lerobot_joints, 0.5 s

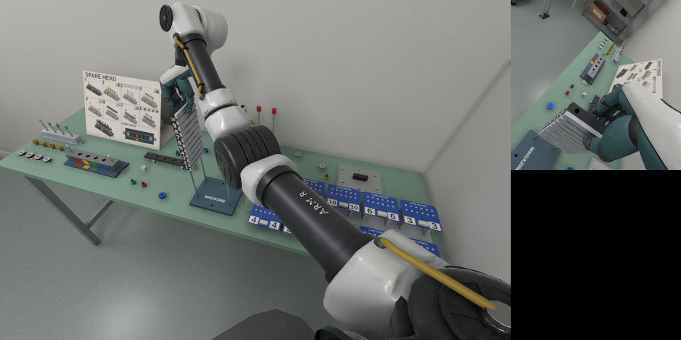R joints 75 -2 51 24 -99 -36, 675 -132 369, -4 -2 -100, 67 74 -4, 17, tips 15 29 124, 21 61 125, 4 61 125, -13 60 122, -28 59 109. Torso joints 413. Base. Head -28 45. Camera 70 -41 713, 62 -33 -71, -47 -88 0
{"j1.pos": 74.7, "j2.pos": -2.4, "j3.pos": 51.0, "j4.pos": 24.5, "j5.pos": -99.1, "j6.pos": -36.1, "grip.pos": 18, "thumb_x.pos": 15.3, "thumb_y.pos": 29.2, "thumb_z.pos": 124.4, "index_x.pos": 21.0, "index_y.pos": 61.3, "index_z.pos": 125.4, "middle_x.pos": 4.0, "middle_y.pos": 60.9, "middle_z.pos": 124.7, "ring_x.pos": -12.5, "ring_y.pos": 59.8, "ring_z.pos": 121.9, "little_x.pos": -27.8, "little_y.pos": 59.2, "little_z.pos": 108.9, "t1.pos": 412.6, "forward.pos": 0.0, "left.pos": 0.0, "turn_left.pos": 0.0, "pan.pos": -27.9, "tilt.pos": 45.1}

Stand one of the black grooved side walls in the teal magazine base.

{"j1.pos": 65.2, "j2.pos": -2.3, "j3.pos": 52.7, "j4.pos": 24.0, "j5.pos": -91.9, "j6.pos": -39.6, "grip.pos": 2, "thumb_x.pos": 15.1, "thumb_y.pos": 48.1, "thumb_z.pos": 118.4, "index_x.pos": 20.6, "index_y.pos": 52.1, "index_z.pos": 122.4, "middle_x.pos": 4.6, "middle_y.pos": 55.7, "middle_z.pos": 122.6, "ring_x.pos": -12.7, "ring_y.pos": 56.1, "ring_z.pos": 120.6, "little_x.pos": -27.8, "little_y.pos": 59.1, "little_z.pos": 108.9, "t1.pos": 412.7, "forward.pos": -0.1, "left.pos": 0.0, "turn_left.pos": 0.0, "pan.pos": -27.9, "tilt.pos": 45.1}
